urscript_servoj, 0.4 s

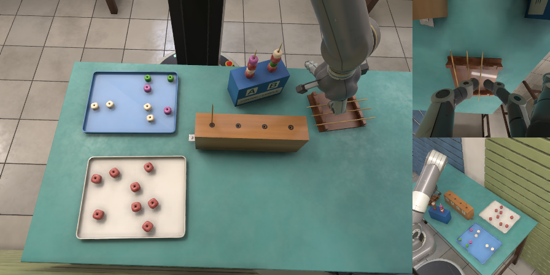R joints -22 53 35 106 -29 26 -142, 353 489 862, -16 31 -94, -94 -34 5, 9, tips 0 -17 176, 30 125 157, 0 15 178, -30 125 157. Torso joints 827. Base. Camera 797 183 1512, -36 -5 -93, -17 98 1
servoj([-0.3867, 0.9329, 0.6159, 1.8440, -0.5039, 0.4477, -2.4716])
rq_move(240)
set_thumb([0.000, -0.017, 0.176])
set_index([0.030, 0.125, 0.157])
set_middle([0.000, 0.015, 0.178])
set_ring([-0.030, 0.125, 0.157])
set_torso([0.827])
set_base([0.000, 0.000, 0.0000])

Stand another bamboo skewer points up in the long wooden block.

servoj([-0.3833, 0.9367, 0.6153, 1.8455, -0.5051, 0.4432, -2.4727])
rq_move(239)
set_middle([0.000, 0.015, 0.177])
set_base([0.000, 0.000, -0.0001])
